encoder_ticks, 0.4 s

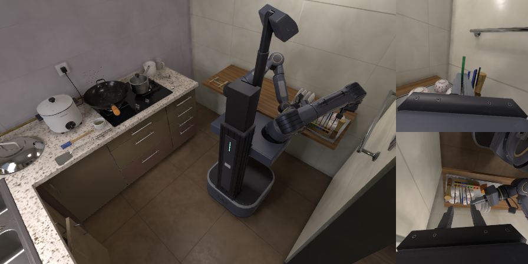R joints 2 -51 -20 119 -15 76 -41, 189 -372 1048, 53 13 -84, -24 97 0, 40. L joints -27 75 40 117 -1 -80 130, 332 -283 924, 60 -80 4, -80 -60 3, 4. Torso joints 421. Base. Camera -914 -439 1782, 49 50 -72, 69 -73 -3
2074,1462,1816,3405,1880,2910,1587,40,1744,2904,2500,3382,2032,1143,3525,4,421,0,0,2048

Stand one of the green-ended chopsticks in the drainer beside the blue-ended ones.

2073,1462,1816,3405,1880,2910,1587,40,1736,2953,2472,3356,2010,1137,3520,0,421,0,0,2048
